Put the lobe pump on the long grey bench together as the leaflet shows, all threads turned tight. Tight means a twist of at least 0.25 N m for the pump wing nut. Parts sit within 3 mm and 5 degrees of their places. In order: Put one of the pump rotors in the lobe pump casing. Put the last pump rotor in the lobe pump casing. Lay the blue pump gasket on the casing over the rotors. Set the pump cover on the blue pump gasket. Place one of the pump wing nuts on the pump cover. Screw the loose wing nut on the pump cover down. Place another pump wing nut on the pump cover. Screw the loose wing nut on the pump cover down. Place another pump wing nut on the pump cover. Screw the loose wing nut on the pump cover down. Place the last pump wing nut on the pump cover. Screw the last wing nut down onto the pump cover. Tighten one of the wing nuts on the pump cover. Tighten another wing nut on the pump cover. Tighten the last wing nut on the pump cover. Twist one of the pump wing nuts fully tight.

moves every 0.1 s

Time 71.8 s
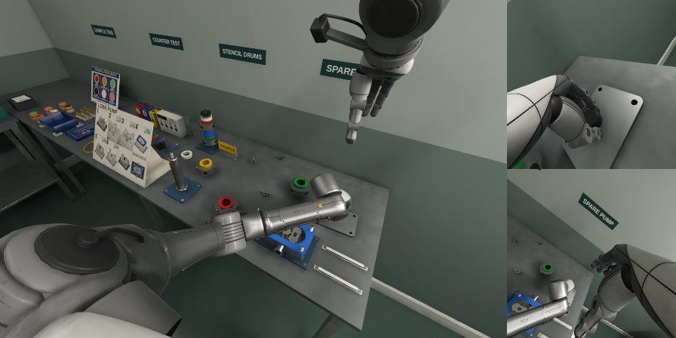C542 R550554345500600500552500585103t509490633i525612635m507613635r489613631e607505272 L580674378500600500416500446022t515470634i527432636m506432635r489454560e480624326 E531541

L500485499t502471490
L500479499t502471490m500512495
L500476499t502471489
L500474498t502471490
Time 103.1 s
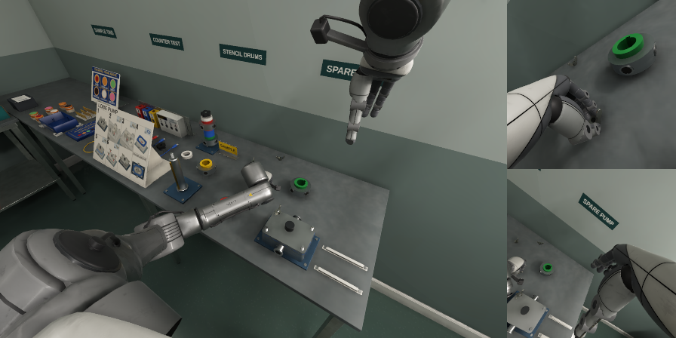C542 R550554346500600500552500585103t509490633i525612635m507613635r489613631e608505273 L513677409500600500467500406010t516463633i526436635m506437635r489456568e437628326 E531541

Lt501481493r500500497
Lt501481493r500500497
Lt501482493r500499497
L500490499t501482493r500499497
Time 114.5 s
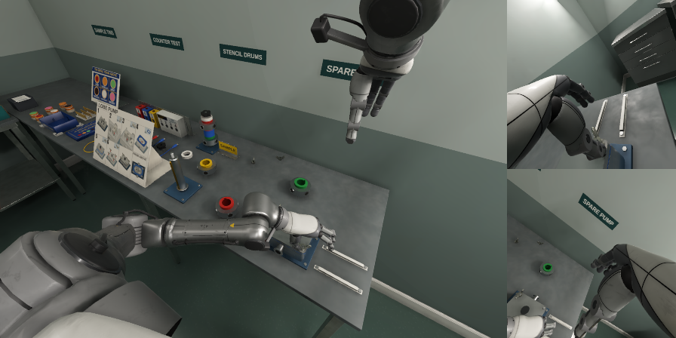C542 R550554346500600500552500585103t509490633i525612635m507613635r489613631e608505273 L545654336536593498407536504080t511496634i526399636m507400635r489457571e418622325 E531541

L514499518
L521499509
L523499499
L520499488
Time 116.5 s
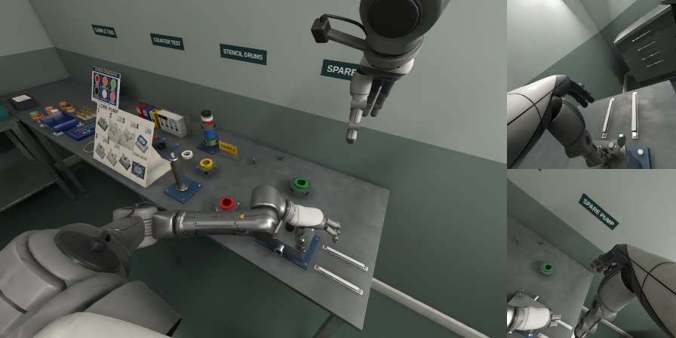C542 R550554346500600500552500585103t509490633i525612635m507613635r489613631e608505273 L550654341535594498406535503090t509506633i526399636m507400635r489457571e424620329 E531541

Lt502490501
Lt502489501
L501498499t502488501
L497497500t502487501
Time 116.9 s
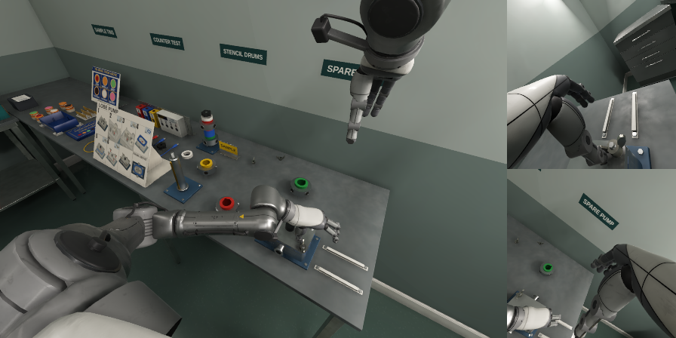C542 R550554346500600500552500585103t509490633i525612635m507613635r489613631e608505273 L550654340535594498406535504087t510503633i526399636m507400635r489457571e423620329 E531541

L496488500t502487501
L498475500e498491507
L495469508500499501500
L488475524500497504500t501496501
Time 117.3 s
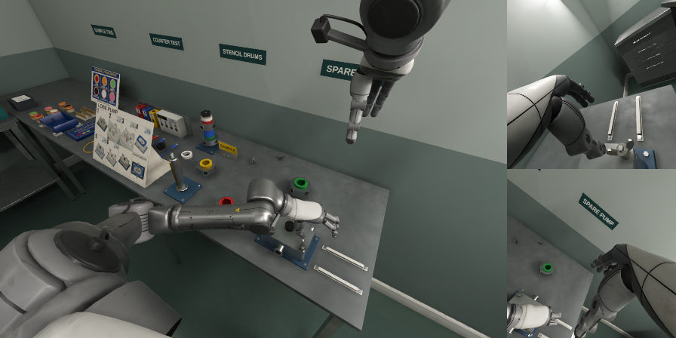C542 R550554346500600500552500585103t509490633i525612635m507613635r489613631e608505273 L548647342535594499406535503076t512492634i526399636m507400635r489457571e421617332 E531541

L481484536499496505500t499505500
L478491543499495506500t499507500
L477495545500495506500t499506499
L477497545500495506500
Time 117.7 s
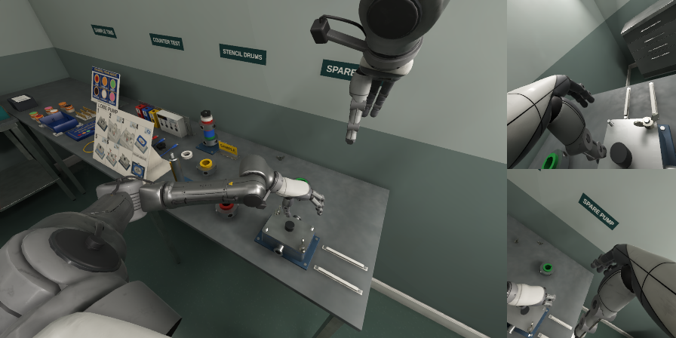C542 R550554346500600500552500585103t509490633i525612635m507613635r489613631e608505273 L539643360527596500404527497081t511497634i526399636m507400635r489457571e416604339 E531541

L477496544499495507500
L477496544499495507500
L478496545500494507500
L478497545500494506500
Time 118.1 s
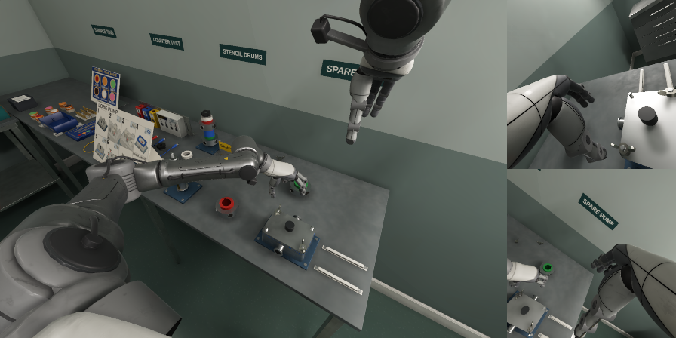C542 R550554346500600500552500585103t509490633i525612635m507613635r489613631e608505273 L528642380518598500402518489082t511498634i526399636m507400635r489457571e414594344 E531541

L477497544500495506500
L477497544500495507500
L477496544500494507500
L477496544500494507500
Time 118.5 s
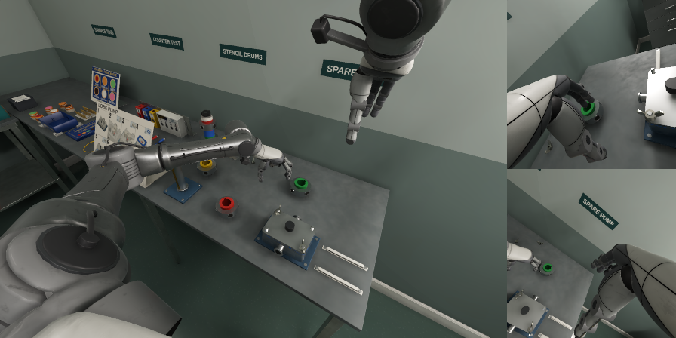C542 R550554346500600500552500585103t509490633i525612635m507613635r489613631e608505272 L518641399509600500402509481082t511498634i526399636m507400635r489457571e416587348 E531541

L478500542500495506500
L480506539500496506500
L485513529501496505500
L493520513
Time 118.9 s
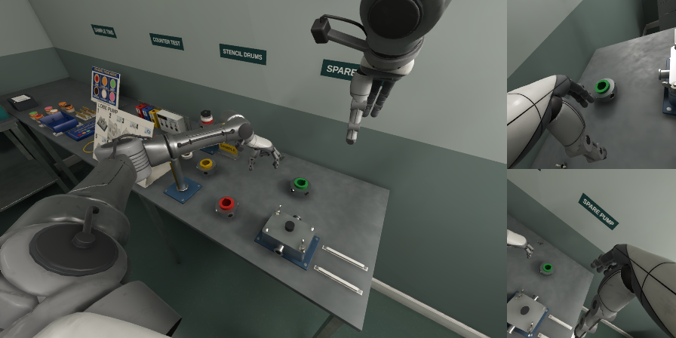C542 R550554345500600500552500585103t509490633i525612635m507613635r489613631e608505272 L509644416501600499403501475082t511498634i526399636m507400635r489457571e421585351 E531541

L499519501
hold
hold
hold
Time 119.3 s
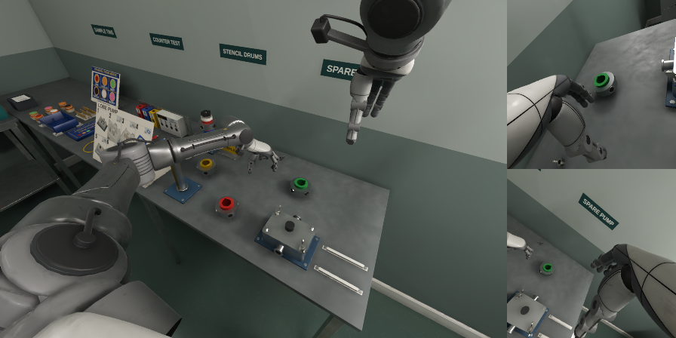C542 R550554345500600500552500585103t509490633i525612635m507613635r489613631e608505272 L509649417500600500403500474082t511498634i526399636m507400635r489457571e422587351 E531541

L500499498
B502502500
B509508500
B519517500
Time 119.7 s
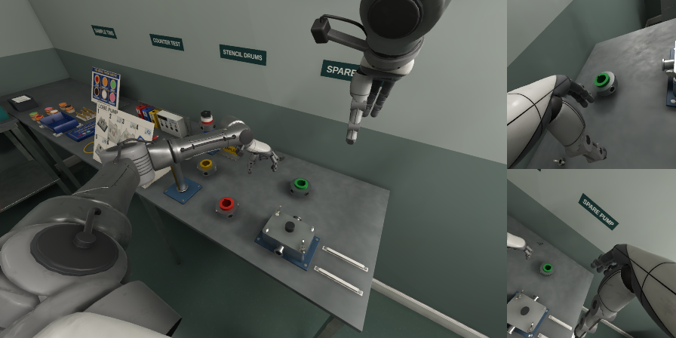C542 R550554346500600500552500585103t509490633i525612635m507613635r489613631e607505274 L509648417500600501403500474082t511498634i526399636m507400635r489457571e422587352 E531541

B529525500
B537532500
B542536500
B545539499
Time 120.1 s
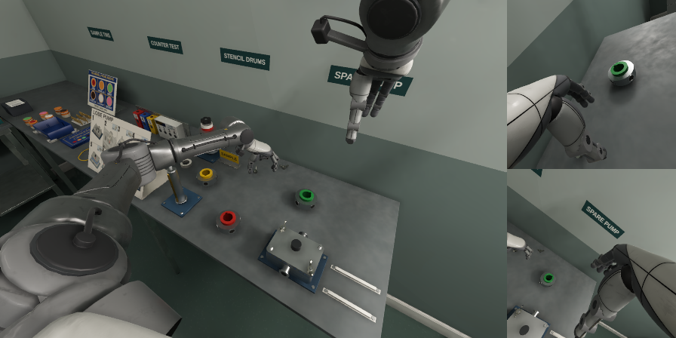C542 R550554346500600500552500585103t509490633i525612635m507613635r489613631e608505273 L509649417500600500403500474082t511498634i526399636m507400635r489457571e422587351 E531541

B545539499
B543537500
B537533500
B531527500
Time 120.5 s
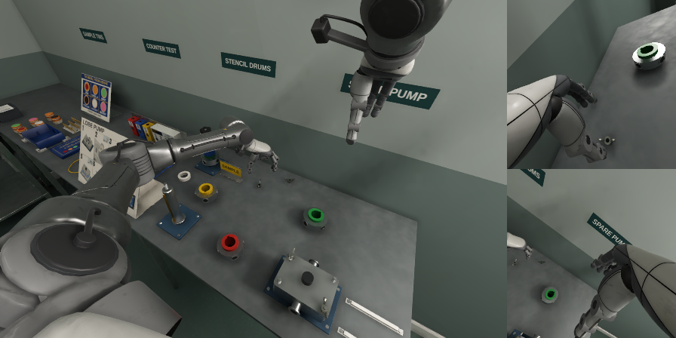C542 R550554345500600500552500585103t509490633i525612635m507613635r489613631e608505274 L509649416500600500403500474082t511498634i526399636m507400635r489457571e421587352 E531541

B522519500
L501497496 B512511500
hold
hold
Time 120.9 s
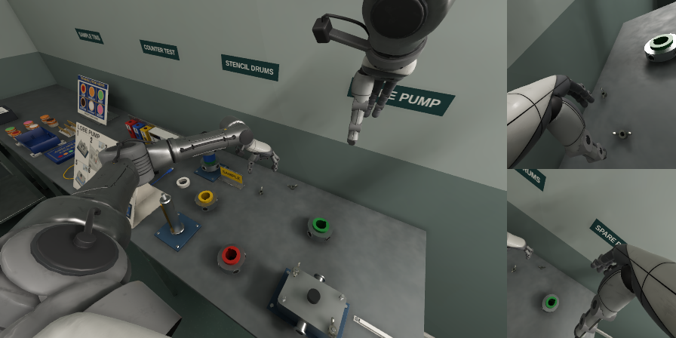C542 R550554344500600500552500585103t509490633i525612635m507613635r489613631e608504270 L509649415500600500403500474082t511498634i526399636m507400635r489457571e422587349 E531541

L500497497500500500500
hold
hold
hold
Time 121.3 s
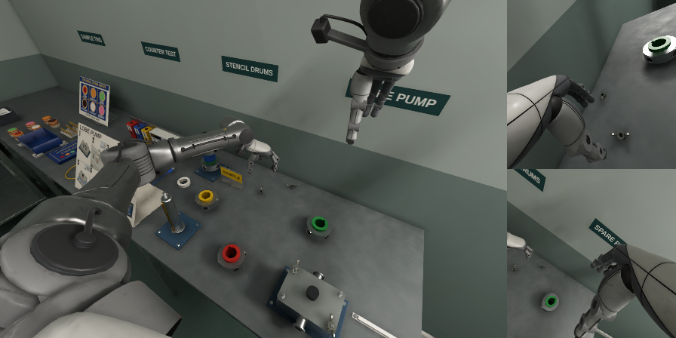C542 R550554346500600500552500585103t509490633i525612635m507613635r489613631e608505273 L509649417500600500403500474082t511498634i526399636m507400635r489457571e422587351 E531541

hold
hold
hold
hold
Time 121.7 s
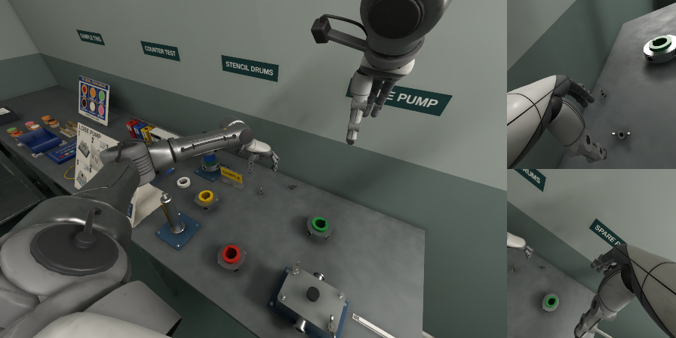C542 R550554345500600500552500585103t509490633i525612635m507613635r489613631e608505272 L509649417500600500403500474082t511498634i526399636m507400635r489457571e422587351 E531541

L500500498500504500500t500497500i500501500m500502500
L500501497500509500500t501493501i500504500m500505500
L500501496500513500500t501491501i500508500m500508500
L500501495500514500500t502490500i500510500m500510500
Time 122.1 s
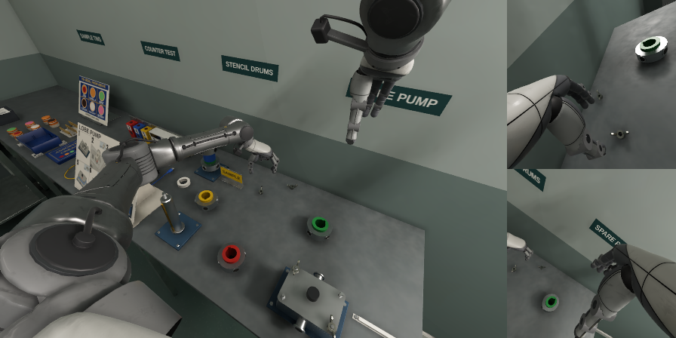C542 R550554345500600500552500585103t509490633i525612635m507613635r489613631e608505272 L509650416500600500401500485072t512492634i526404636m507405635r489457571e424587351 E531541

L500501494500515500500t502491500i500510500m500511500
L499502494500515500500t501491500i500510500m500511500
L500502494500515500500t501491500i500511500m500511500
L500501495500514500500t501491500i500511500m500510500
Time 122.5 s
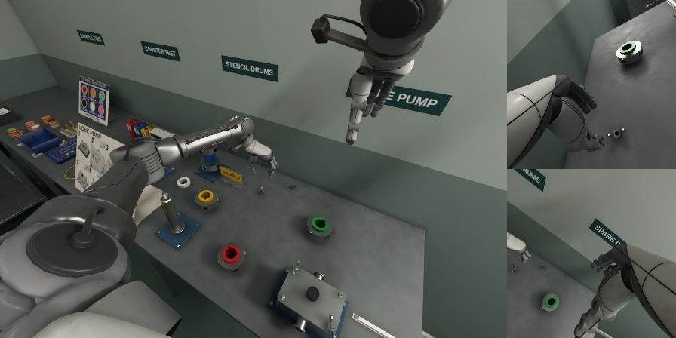C542 R550554345500600500552500585103t509490633i525612635m507613635r489613631e608505272 L508651414501600500400501507046t513481634i526417636m507419636r489457571e428587352 E531541

L500500496500511501500t502491500i500511500m500507500
L500500496500508501500t501491500i500506500m500506500
L500500497500505500500t501497500i500505500m500505500
Li500502500m500501500
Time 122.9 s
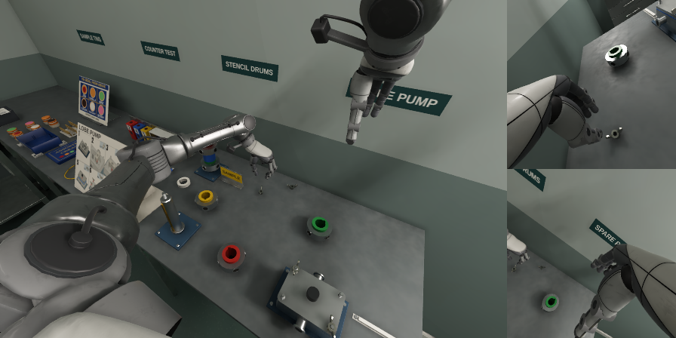C542 R550554345500600500552500585103t509490633i525612635m507613635r489613631e608505272 L508652413500600500402500520027t515471634i526428636m507428636r489457571e431587353 E531541

Lt500496499i499504499m500503499r500500499
Lt500499500i500501500m500501500r499500500
Lt500499500i500501500m500501500r499500500
Li500499500r500500501
L500505498
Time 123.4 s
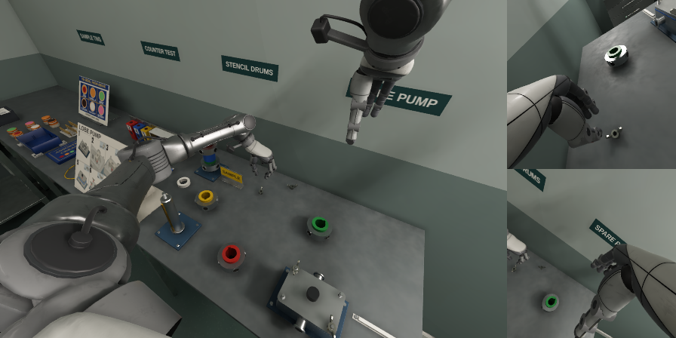C542 R550554345500600500552500585103t509490633i525612635m507613635r489613631e608505272 L508652413500600500402500520023t515470634i526430635m507430635r489457571e431587353 E531541

L499516498
L499527498500501500500
L500533498
L500535497501501501500
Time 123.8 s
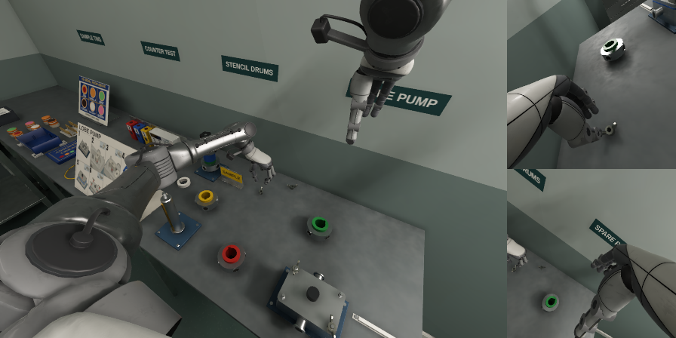C542 R550554345500600500552500585103t509490633i525612635m507613635r489613631e608505272 L508662413501600499402501521024t515470634i525430635m507430635r489457572e435592352 E531541

L500534497501501501500
L500528498
L500521498
L500513498
